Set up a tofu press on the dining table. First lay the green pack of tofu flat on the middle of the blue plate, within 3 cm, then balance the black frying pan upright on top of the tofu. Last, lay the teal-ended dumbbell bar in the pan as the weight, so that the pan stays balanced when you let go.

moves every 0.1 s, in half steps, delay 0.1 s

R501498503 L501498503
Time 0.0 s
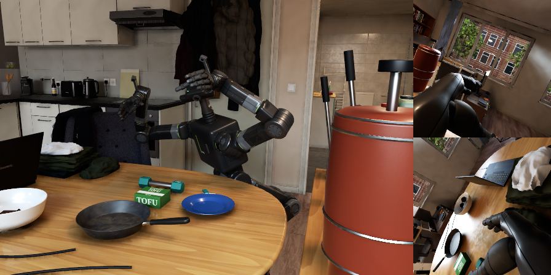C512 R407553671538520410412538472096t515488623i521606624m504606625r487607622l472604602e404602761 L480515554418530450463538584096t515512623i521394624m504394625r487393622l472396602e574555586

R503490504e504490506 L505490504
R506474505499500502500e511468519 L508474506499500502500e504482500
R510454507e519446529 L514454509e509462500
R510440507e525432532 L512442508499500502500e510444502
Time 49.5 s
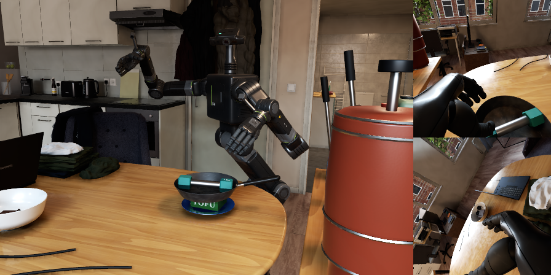C512 R407498671537520410412538472096t515488623i521606624m504606625r487607622l472604602e425535776 L524570549441580497517517597043t515482625i522424626m504424626r487424622l473422609e600585619

hold
L497498501
hold
hold
hold
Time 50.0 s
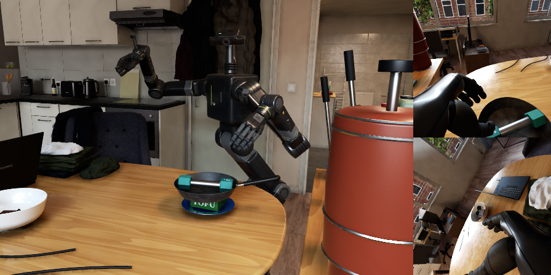C512 R407498671537520410412538472096t515488623i521606624m504606625r487607622l472604602e425535776 L526567549441580497518517597043t515482625i522424626m504424626r487424622l473422609e600584618

hold
L498500499
hold
hold
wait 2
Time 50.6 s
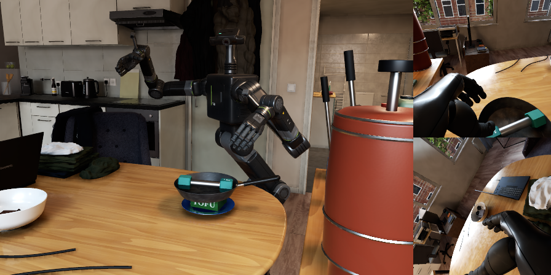C512 R407498671537520410412538472096t515488623i521606624m504606625r487607622l472604602e425535776 L526567549441580497518517597043t515482625i522424626m504424626r487424622l473422609e600584618

hold
hold
hold
hold
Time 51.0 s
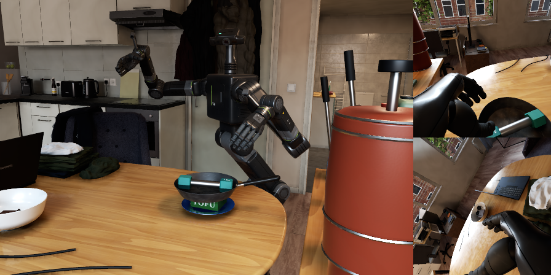C512 R407498671537520410412538472096t515488623i521606624m504606625r487607622l472604602e425535776 L526567549441580497518517597043t515482625i522424626m504424626r487424622l473422609e600584618

hold
hold
hold
hold
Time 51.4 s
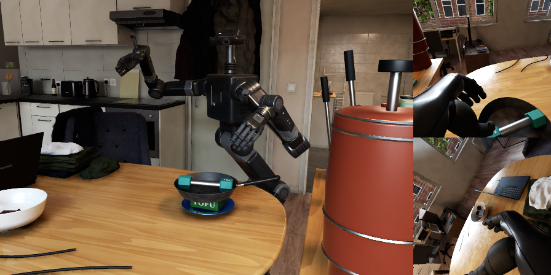C512 R407498671537520410412538472096t515488623i521606624m504606625r487607622l472604602e425535776 L526567549441580497518517597043t515482625i522424626m504424626r487424622l473422609e600584618

done
